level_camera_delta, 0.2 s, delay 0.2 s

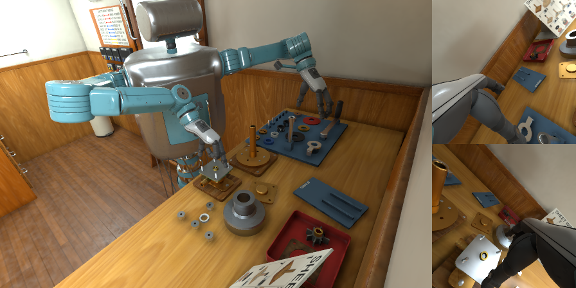R -52 431 588, 2 100 -5, 74 -5 -68, 72, tips 15 -13 123, 16 104 124, 6 44 79. L 302 345 720, 0 100 0, -44 0 90, 96, tips 15 12 123, 24 -106 124, 6 -106 125. Base. Camera 1397, -5 54 84, 100 9 0

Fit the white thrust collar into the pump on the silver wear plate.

R497500487500500500486t500510502i500488501m500499496 Lt500500500i500501500m500500500 B500500500
